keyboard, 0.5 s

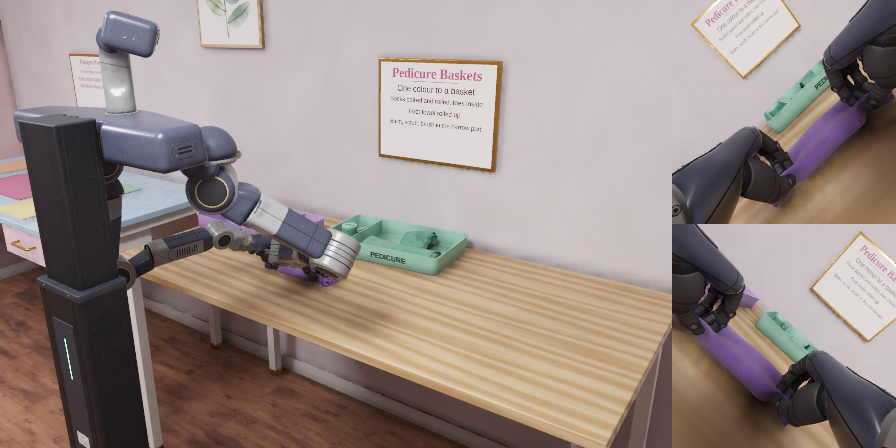R -72 722 1657, 23 91 35, 41 -41 81, 3, tips 18 39 124, 20 58 125, 4 56 126, -12 51 123, -27 52 110. L -198 723 1756, 29 91 31, -69 42 -59, 5, tips 16 -37 124, 22 -58 126, 4 -57 126, -13 -51 123, -28 -51 109. Base. Camera 751, -1 32 95, 100 2 0

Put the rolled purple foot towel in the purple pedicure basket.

R> d3 r10 w3 k3 j2 x3 L> d3 r10 w3 k3 j2 x5
